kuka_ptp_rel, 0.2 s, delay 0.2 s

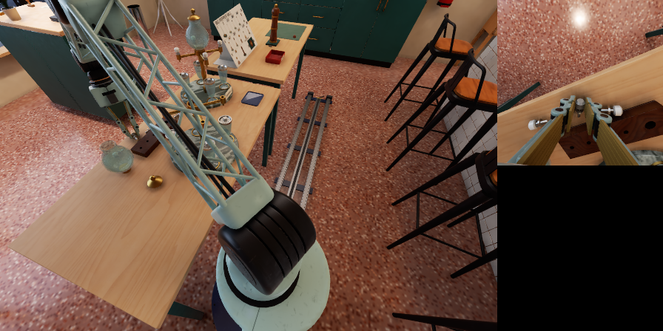R joints 24 59 72 2 64 5, 838 -353 29, -22 13 -97, -51 -86 0, 22. Torso joints 54. Base. Camera 9 140 727, 24 -58 -78, -93 -38 0

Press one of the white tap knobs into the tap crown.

PTP_REL {A1 2.10, A2 -1.71, A3 -0.01, A4 3.36, A5 3.65, A6 -7.45}
GRIP(9.6)
